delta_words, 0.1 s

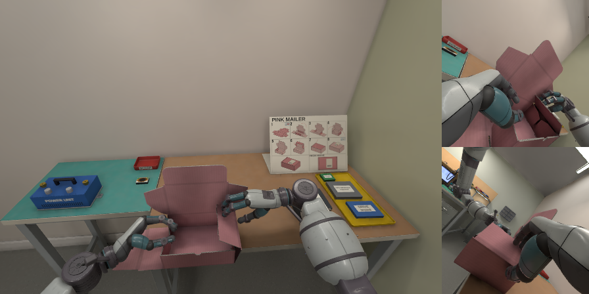R 47 582 468, -70 72 4, -72 -69 -10, 60, tips 21 18 153, 30 98 155, 6 98 154. L -168 599 409, 97 21 7, 4 17 -99, 20, tips 25 -40 153, 30 -80 154, 7 -81 154. Base. Head 9 32. Camera 686, 0 53 85, 100 0 0

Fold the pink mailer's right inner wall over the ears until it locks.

R left 16 down 8 away 2 tipaway 5 ccw 1 tipright 6 close 20t501515499i500490499m500495499 L down 7 near 1 tipnear 1 tipright 1 open 4t496504501i500500500m499500500 B500500500
